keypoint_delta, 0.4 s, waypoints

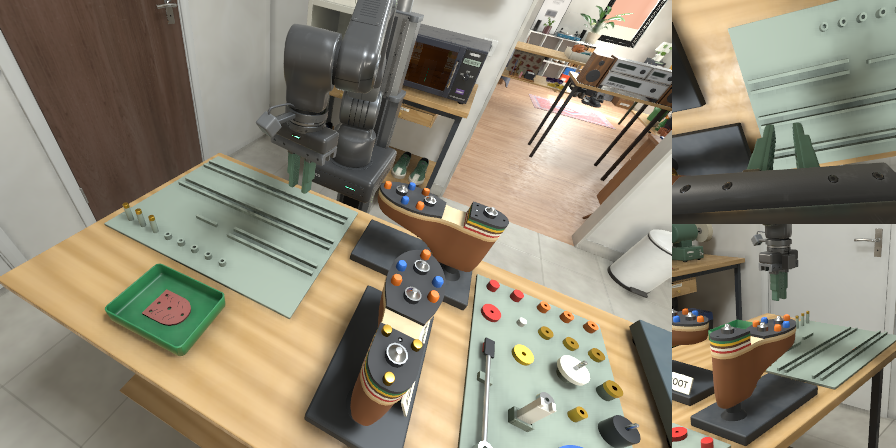R -17 343 492, 0 100 0, -86 0 52, 20. Base. Camera 541, 10 66 74, 99 -15 0

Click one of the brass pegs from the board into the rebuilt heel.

R359535514507500518496500484 B500500500
